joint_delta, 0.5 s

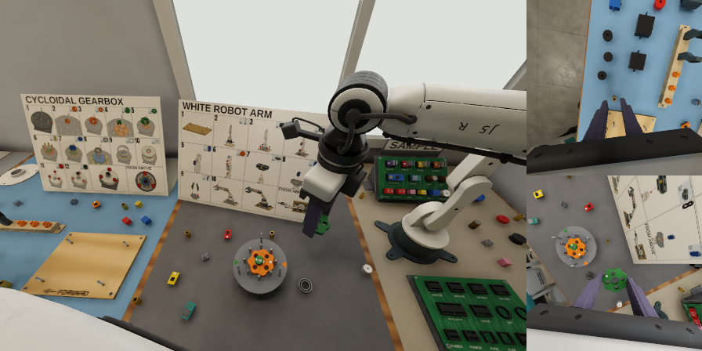R joints 101 16 -95 98 -80 86 14, 414 -10 131, 1 1 -100, 93 -38 0, 56. L joints 81 133 -91 109 93 -81 -81, 116 621 69, 0 0 -100, 84 54 0, 28. Torso joints 319. Base. Head 18 44. Camera 148 25 493, 69 22 -69, 31 -95 0

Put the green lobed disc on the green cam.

R528344508513529472936490 L500500501501500500501500 B500500500 E500500
